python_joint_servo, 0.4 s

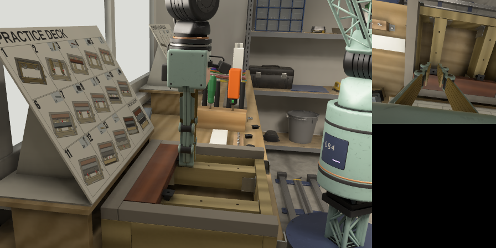R joints -19 45 85 0 51 48, 864 284 91, 0 0 -100, 49 87 0, 23. Torso joints 17. Base. Camera 1155 1000 388, -35 -89 -28, -93 36 3
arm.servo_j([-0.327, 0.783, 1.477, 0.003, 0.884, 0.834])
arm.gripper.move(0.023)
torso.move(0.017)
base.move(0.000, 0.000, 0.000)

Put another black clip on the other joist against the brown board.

arm.servo_j([-0.324, 0.786, 1.469, 0.003, 0.888, 0.831])
arm.gripper.move(0.038)
